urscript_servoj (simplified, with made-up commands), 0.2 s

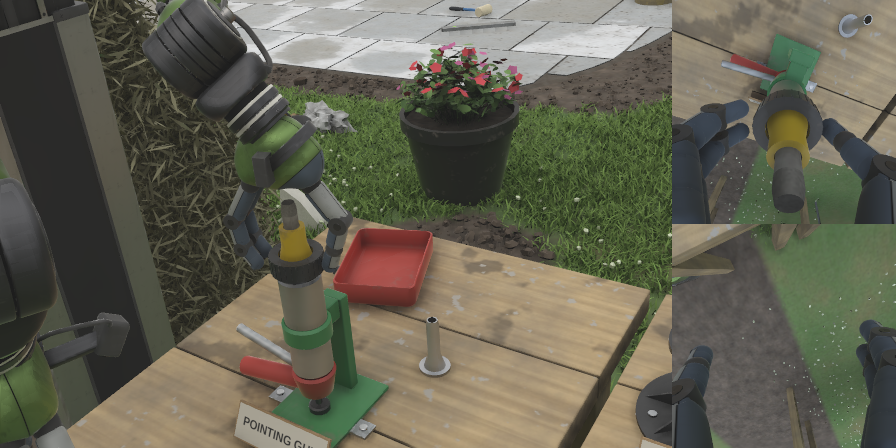R joints 18 43 34 -4 -112 -7, 611 -399 225, 8 -2 -100, 98 -20 8, 126, tips 0 -75 146, 12 74 147, -12 74 147. L joints -39 15 79 -35 -74 -117, 517 -56 222, -1 0 -100, 94 34 -1, 63, tips 0 41 146, 12 -39 146, -12 -39 146. Torso joints 834. Camera 1039 -525 640, -61 63 -48, 75 65 -11
right: servoj([0.3112, 0.7480, 0.6019, -0.0738, -1.9578, -0.1144])
right: rq_move(0)
right: set_thumb([0.000, -0.075, 0.146])
right: set_index([0.012, 0.074, 0.147])
right: set_middle([-0.012, 0.074, 0.147])
left: servoj([-0.6801, 0.2608, 1.3732, -0.6032, -1.2931, -2.0449])
left: rq_move(127)
left: set_thumb([0.000, 0.041, 0.146])
left: set_index([0.012, -0.039, 0.146])
left: set_middle([-0.012, -0.039, 0.146])
set_torso([0.834])

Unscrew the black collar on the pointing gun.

left: servoj([-0.6136, 0.1775, 1.4830, -0.2851, -1.0126, -2.6916])
left: rq_move(141)
left: set_thumb([0.000, 0.036, 0.146])
left: set_index([0.012, -0.034, 0.146])
left: set_middle([-0.012, -0.034, 0.146])
